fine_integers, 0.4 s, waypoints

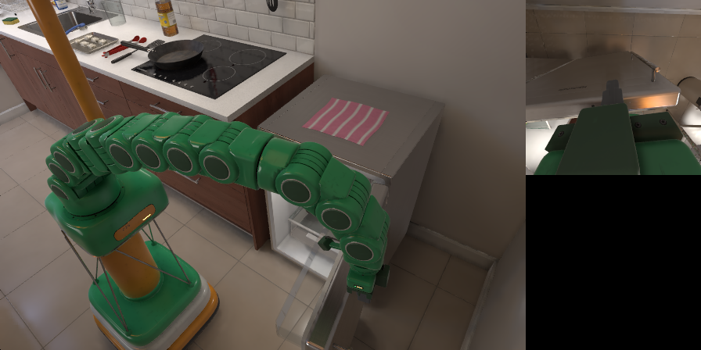R 885 179 877, 10 2 -99, 21 -98 0, 0. Camera 995 -222 1601, -51 55 -67, 78 62 -9
88484,17885,87742,-31083,-3297,-1588,0

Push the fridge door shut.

88898,17807,80603,-31102,-3299,-1354,41
